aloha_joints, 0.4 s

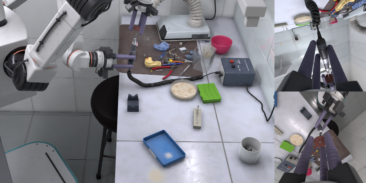R joints 155 22 29 91 10 -103 -4, 554 -186 306, -18 8 -98, -87 45 20, 36. L joints 131 -14 56 121 -115 -100 173, 530 -182 157, 94 -28 -20, 29 96 2, 38. Torso joints 620. Camera -247 -1356 1153, 44 63 -64, 83 -55 3
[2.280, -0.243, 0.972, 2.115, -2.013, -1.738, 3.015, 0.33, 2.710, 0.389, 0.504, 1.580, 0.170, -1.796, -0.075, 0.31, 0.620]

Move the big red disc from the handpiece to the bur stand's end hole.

[2.245, -0.205, 0.996, 2.100, -1.990, -1.728, 2.978, 0.25, 2.739, 0.430, 0.412, 1.536, 0.164, -1.819, 0.015, 0.26, 0.620]
